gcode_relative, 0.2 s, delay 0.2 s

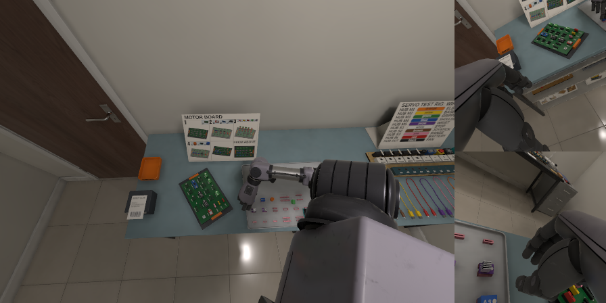R 179 -278 80, -1 13 -99, -1 99 13, 25, tips 15 27 125, 22 67 126, 5 67 126, -11 40 66, -27 37 60. L 346 279 370, -23 8 -97, -55 81 20, 96, tips 15 12 123, 26 -105 124, 5 -106 125, -16 -106 122, -40 -102 103. Base. Head -64 60. Camera 189 -60 936, 22 -45 -87, -90 -44 0

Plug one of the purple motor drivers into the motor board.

T1 G91 G1 X-5.0 Y-0.7 Z-16.3 A0.1 B0.0 C1.0 S25.5
